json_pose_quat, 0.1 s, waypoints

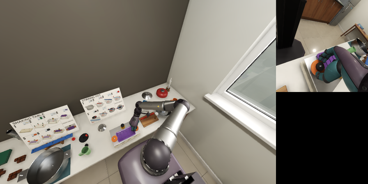R 372 -44 112, -2 0 -100, -59 81 1, 37, tips 14 21 124, 24 72 125, 7 73 125, -9 39 63, -22 40 57. Base. Camera 15 115 990, 63 -32 -71, -46 -89 0
{"arm": {"position": [0.372, -0.044, 0.112], "rotation": [0.010, 0.312, -0.950, -0.004], "gripper": 0.037, "thumb": [0.014, 0.021, 0.124], "index": [0.024, 0.072, 0.125], "middle": [0.007, 0.073, 0.125], "ring": [-0.009, 0.039, 0.063], "little": [-0.022, 0.040, 0.057]}, "base": [0.000, 0.000, 0.000]}

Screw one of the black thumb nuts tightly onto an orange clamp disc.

{"arm": {"position": [0.372, -0.044, 0.113], "thumb": [0.015, 0.021, 0.124], "middle": [0.007, 0.074, 0.125], "ring": [-0.009, 0.040, 0.065], "little": [-0.021, 0.040, 0.059]}}
